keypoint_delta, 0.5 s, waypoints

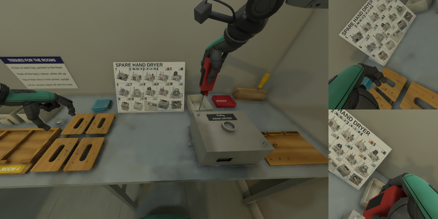R 154 167 368, 0 100 0, -3 0 100, 35, tips 16 22 124, 22 72 125, 5 72 125, -13 69 121, -27 67 109. L -369 283 268, 0 100 0, -46 0 -89, 64, tips 15 -8 125, 23 -86 126, 7 -87 126, -10 -41 66, -21 -39 60. Base. Camera 481, 0 66 75, 100 0 0

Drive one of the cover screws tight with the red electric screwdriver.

R503508500499500515500500486t504552472i498468488m500482494r501492498l500500500 L501500500497500497501500505t500501500i500500500m500500500r500500500l501500500 B500500500
